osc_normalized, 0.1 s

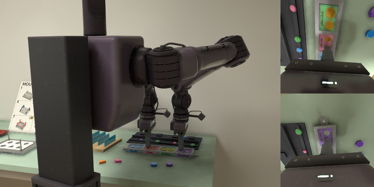R 454 -133 36, 1 0 -100, -98 -22 -1, 0. L 420 10 36, 1 0 -100, -98 -22 -1, 0. Base. Camera -696 -564 497, 86 47 -18, 48 -88 -1

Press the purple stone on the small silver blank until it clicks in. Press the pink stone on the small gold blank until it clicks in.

[0.000, 0.000, 0.000, 0.000, 0.000, 0.000, 1.00, 0.001, 0.000, -0.004, 0.000, 0.000, 0.000, 1.00, 0.000, 0.000, 0.000]
